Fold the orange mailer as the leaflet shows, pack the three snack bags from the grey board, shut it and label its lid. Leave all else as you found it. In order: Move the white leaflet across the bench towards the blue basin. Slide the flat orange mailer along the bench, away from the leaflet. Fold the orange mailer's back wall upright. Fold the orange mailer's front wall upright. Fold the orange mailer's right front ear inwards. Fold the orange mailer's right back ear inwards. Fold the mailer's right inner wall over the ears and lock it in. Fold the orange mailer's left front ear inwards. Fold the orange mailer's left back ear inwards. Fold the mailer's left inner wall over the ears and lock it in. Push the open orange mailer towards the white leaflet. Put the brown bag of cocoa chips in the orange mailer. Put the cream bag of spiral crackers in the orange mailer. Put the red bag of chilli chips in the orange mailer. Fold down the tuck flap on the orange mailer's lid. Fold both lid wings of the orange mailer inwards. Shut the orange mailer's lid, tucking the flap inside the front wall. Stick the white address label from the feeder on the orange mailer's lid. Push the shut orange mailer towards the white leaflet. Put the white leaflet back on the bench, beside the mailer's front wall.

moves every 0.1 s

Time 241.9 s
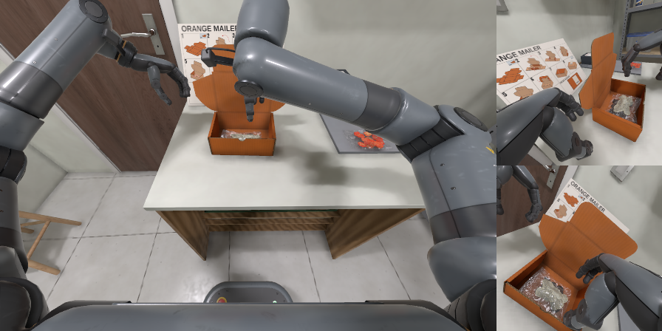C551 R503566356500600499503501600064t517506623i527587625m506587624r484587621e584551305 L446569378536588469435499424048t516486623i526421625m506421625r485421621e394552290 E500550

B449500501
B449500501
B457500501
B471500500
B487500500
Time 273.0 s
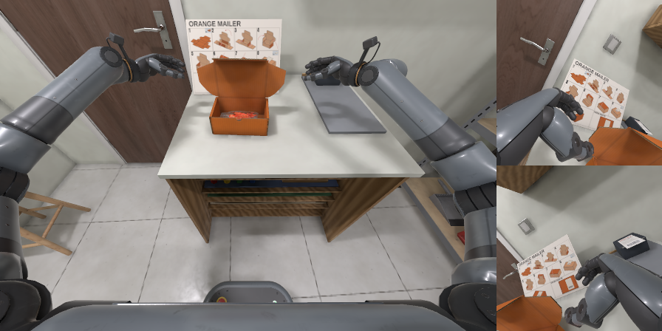C550 R554562405411537526528498596054t517512623i527582624m506582625r484581621e611569283 L443561409591537520521502402053t517488624i527418625m506419625r484418621e391560287 E500550

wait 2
L500500500
L501500500e504512502
Le508523503
L501501500e511527504
L501500500e514527507
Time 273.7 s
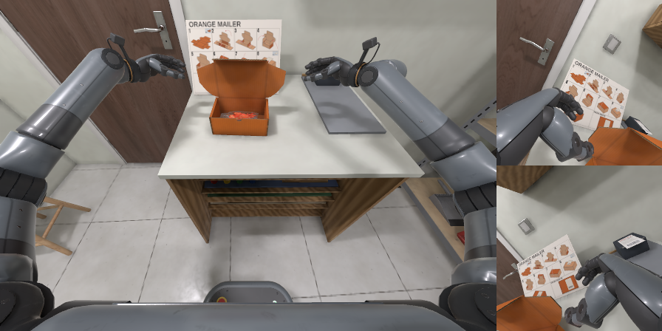C550 R554562405411537526528498596054t517512623i527582624m506582625r484581621e611570283 L443562409591537520521502402053t517488624i527418625m506419625r484418621e393568288 E500550

L502500500e517527508
Le519526507
L501500500e521523508
Le517517506
hold
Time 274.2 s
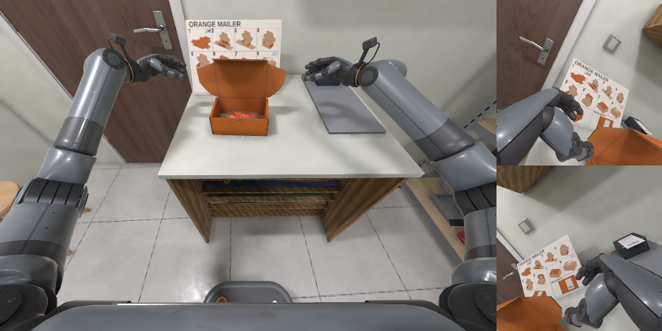C550 R554562405411537526528498596054t517512623i527582624m506582625r484581621e611570283 L443562409591537520521502402053t517488624i527418625m506419625r484418621e403580292 E500550

hold
hold
Re498504501
R500499500e492515503
Re486525505
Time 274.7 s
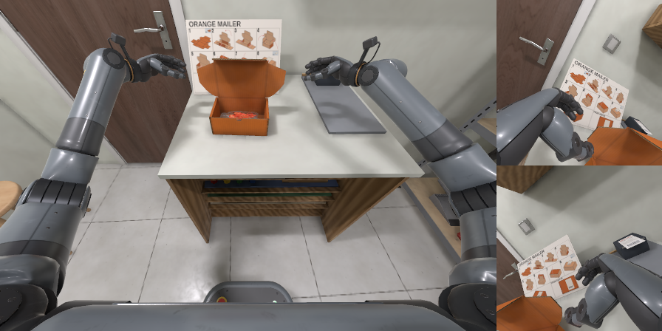C550 R554562405411537526528498596054t517512623i527582624m506582625r484581621e609572284 L443561409591537520521502402053t517488624i527418625m506419625r484418621e403580292 E500550

Re482528506
Re479527507
Re477525507
R500500500e475523508
Re481515506
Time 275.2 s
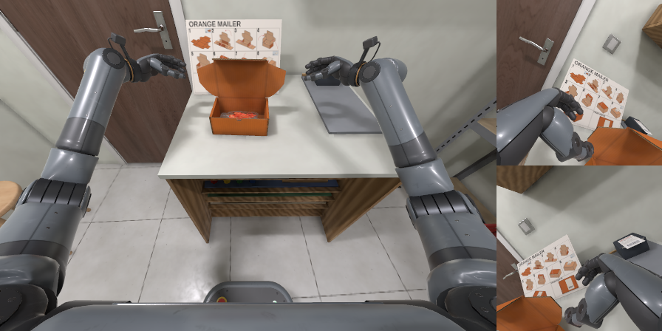C550 R554562405411537526527498596054t517512623i527582624m506582625r484581621e598586287 L443561409591537520521502402053t517488624i527418625m506419625r484418621e403580292 E500550

hold
hold
hold
R488499501t500506500i500495500m500495500r500495500 L509499501t500495500i500505500m500505500r500505500
R476499503499501500500 L518499503499501500500
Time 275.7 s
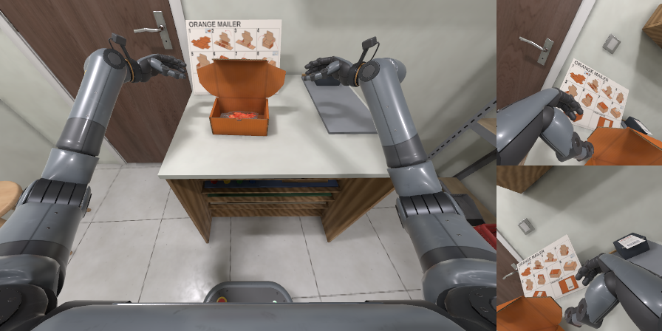C550 R554562405411537526528498596053t517512623i527582625m506582625r484581621e595588288 L443562409591537520521502402053t517488624i527419625m506419625r484418621e404581292 E500550

R471499503i500495500m500495500r500495500 L522499504i500505500m500505500r500505500
R471499503t500504500i500495500m500495500r500495500 L521500504t500496500i500505500m500505500r500505500
R472499503i500495500m500495500r500495500 L521500504500501501500t500496500i500505500m500505500r500505500
R471499503500501500500t500503500i500495500m500495500r500495500 L522499504t500496500i500505500m500505500r500505500
R471499503t500503500i500496500m500495500r500496500 L521499504t500496500i500505500m500505500r500505500
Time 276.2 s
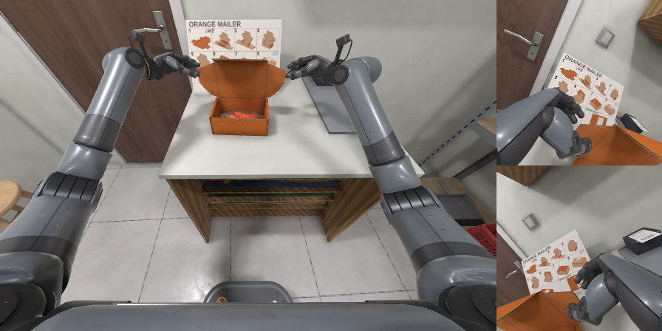C550 R539562407411537527529499596037t517519623i526573625m506573625r485573621e589589292 L455561411591538518519501402037t517481624i526427625m506428625r485427621e408580296 E500550

R473499503499501500500t500503500i500496500m500495500r500496500 L519499503t500496500i500505500m500505500r500504500
R483499501499502500500t500503500i500496500m500495500r500496500 L513499501499499500500t500495500i500505500m500505500r500504500
R495499499500503500500t499503500i500496500m500495500r500496500 L505499499500497500500t500495500i500505500m500505500r500504500
R500500498501504500500t499503500i500496500m500495500r500496500 L501500499500496500500t500495500i500505500m500505500r500504500
R500500499500504500500t500504500i500496500m500495500r500496500 L500500499500496499500t500495500i500505500m500505500r500504500
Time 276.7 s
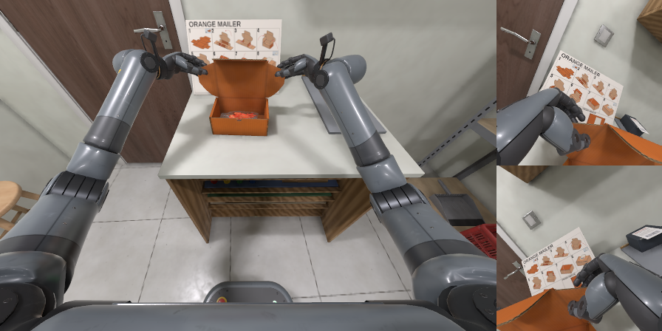C550 R530562408413538531533499594025t517524623i525566625m506564625r486566621e585590293 L462561412590538521523500403021t517474624i525436625m506436625r486434621e410581296 E500550

R499500499500504500500t500504500i500496500m500495500r500496500 L500500499500497499500t500495500i500505500m500505500r500504500
R499500499500503500500t500504500i500495500m500495500r500495500 L500501498500497500500t500495500i500505500m500505500r500504500
R500500499500503501500t500504500i500495500m500495500r500495500 L500500498500496500500t500495500i500505500m500506500r500504500
R500500499500504501500t500504500i500495500m500495500r500495500 L500499498500496500500t500495500i499505500m500506500r500505500
R500500498500504500500t500504500i500495500m500495500r500495500 L501499499500496500500t500495500i499506500m500506500r500505500
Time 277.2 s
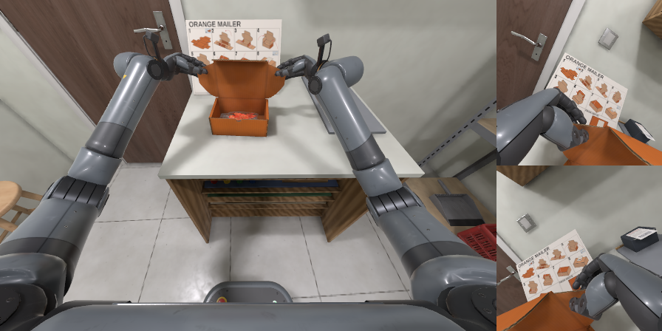C550 R530562408414537536539500592013t517529623i525560625m506557625r486560621e584592293 L461561412589537526529500404007t517467624i524442625m506444625r486440621e410583295 E500550

R499500498500505499500t500504500i500495500m500495500r500495500 L501500499500496500500t500494500i499506500r500505500
R498500496500509500500t500504500i500495500r500500499 L501501496500491500500t501492497i500503498m500502498r500501500
R497500493500514500500t500504500i500495500r500501500 L502501493500486500500t502480492i499508495m500505496r500503499
R496500492500516500500t500505499i500497499m500498499r500499500 L504500491500484500500t504470485i499513492m500509494r500506498
R496500492500517500500t502516494i499491495m500494496r500497499 L504500491501484500500t504470485i499515493m500510495r501507497
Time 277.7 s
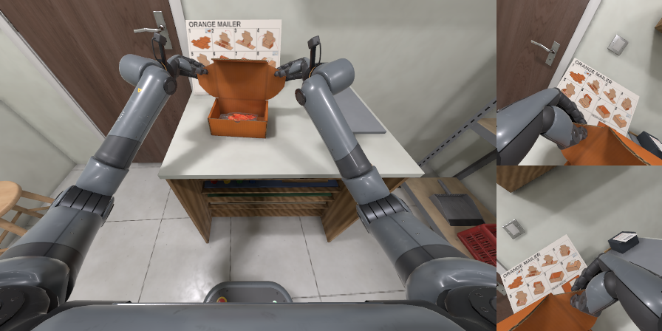C550 R529562406424538552557500583002t517534624i524552625m506553625r486558621e579597291 L462561410582538543547500412000t517462623i524448623m506446624r486442621e411589292 E500550

R494500491500517500500t504527488i499486492m500490494r500494498 L505500491501483500500m500511495
R493500489500516500500t504529486i499486492m500489494r500494498 L507500489500483500500i499516493e513515497
R491500488500516501500t504528487i499485493m500488494e483508499 L510500487500484500500i499516492
R488500488501515501500 L512501487500486500500
R485500489501512500500r500495498 L515501488500488499500
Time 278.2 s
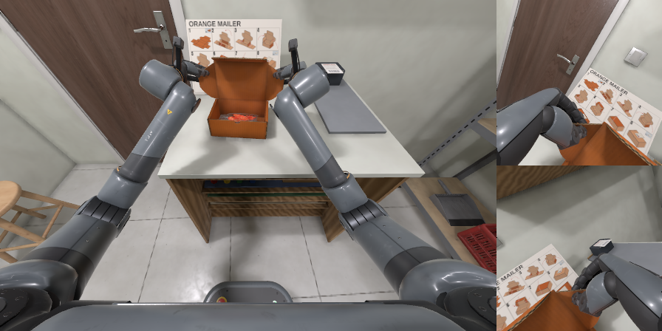C550 R527562401443537573578500562000t516538622i524551623m506552624r487554620e570602290 L464561405565538566571501430000t517461622i524448624m506447624r487445620e418597290 E500550

R483501490500509500500i499484492 L517501489500491499500m500510495r500502499
R481501492500507500500 L518501490500494500500
R481501494500505500500 L518501492500496500500
R486501496m500491496 L514501495500498500500
L511501498
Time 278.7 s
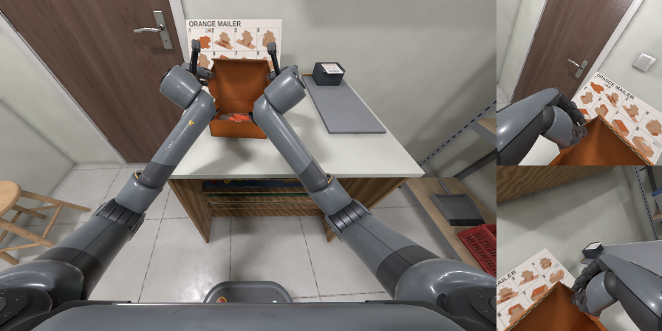C550 R522562397453537580586499551000t517537623i524552624m506551624r487551619e563603290 L468561400555537575580500440000t518461623i524446624m506447624r487447619e424600290 E500550

hold
L509500500500503500500
R492501501
hold
Rt503526488i499485493m500491496r500500501 Lt502474488i499516493m500508496
R490502499500498501500t502523490i499487494m500492496r500501501 L511501498t502477490i499514494m500507497
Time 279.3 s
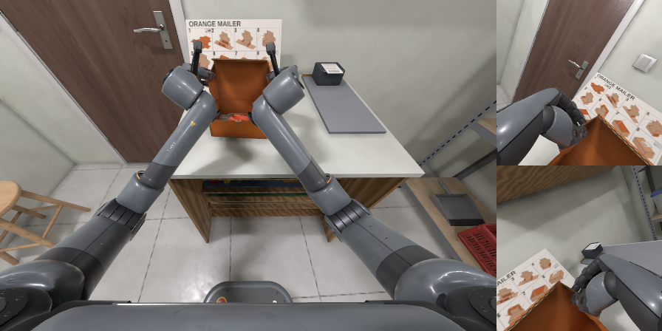C550 R521562397454537581587499550000t517537623i524552624m506551624r487551619e563603290 L469561400554537575581501441000t518461623i524446624m506447624r487447619e424600290 E500550

R487503498t502521491i499488495m500493497 L513503496500503500500t501479491i499513495r500499501
R485504497500498500500t501520492i499489495m500494497r500499500 L515504496501502500500t501480492i499512495m500507497
R484505497500498500500t501519492r500499500 L516504496t501482493
R484505497t502519493e501499501 L517505496t501481492i499513495m500507497
R484506497500497500500t501518493i499488495e505498501 L517506496500503500500
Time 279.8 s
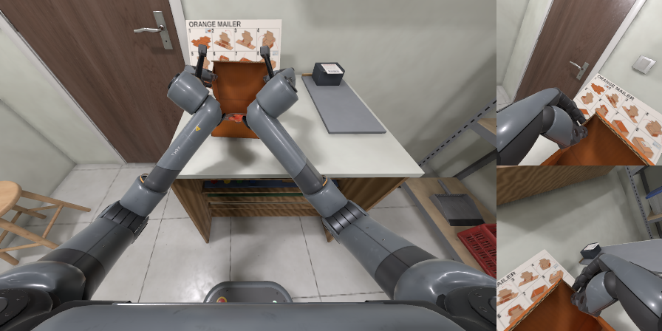C550 R519562395456536583588499547002t518537623i524556625m506555625r487551620e562604290 L471562398552536577582502443002t518461623i524442625m506444625r487446620e426602289 E500550

R484508496t501517493e503500499 L517508495t501482493
R485510495500496500500i499486495m500490496 L516509494500505500500t501483493
R487512495t500516494 L514511494
R487513495500495500500 L513513494500505500500
R489511498 L513511497499505500500
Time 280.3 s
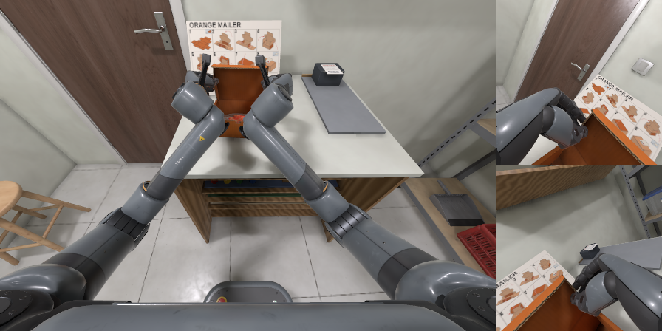C550 R517564391458533584589497546005t519537623i525559626m506558627r487550620e563606288 L472564394551533579583503445005t519461623i525438626m506441627r487446620e426605286 E500550

R490509502
hold
hold
hold
hold
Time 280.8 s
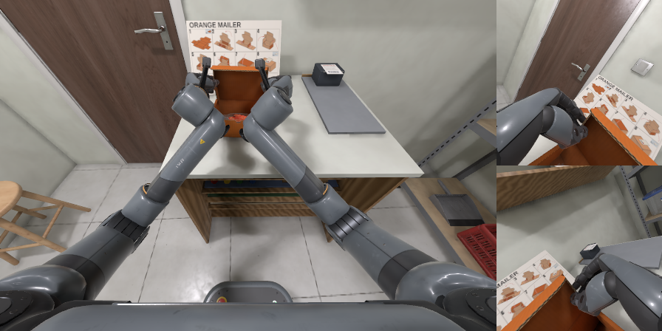C550 R517565390457532584589497546005t519537623i525560626m506558627r487550620e563606288 L472564393551533579583503445005t519461623i525438626m506441627r487446620e426606286 E500550

R490513499 L511513499499505500500
R490518495499495500500 L511518494
R491520493500495500500 L511520492499505500500e494508488
R492519493500495500500 L510519493500505500500
R493518494500494499500 L509518494500503500500
